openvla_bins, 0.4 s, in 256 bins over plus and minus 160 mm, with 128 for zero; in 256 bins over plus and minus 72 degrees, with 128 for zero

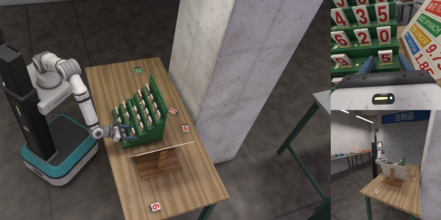R -206 137 1784, 82 7 57, 33 75 -57, 72. Base. Camera 1572, 11 -63 -77

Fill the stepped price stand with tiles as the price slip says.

110 121 117 126 127 125 166 128 128 128
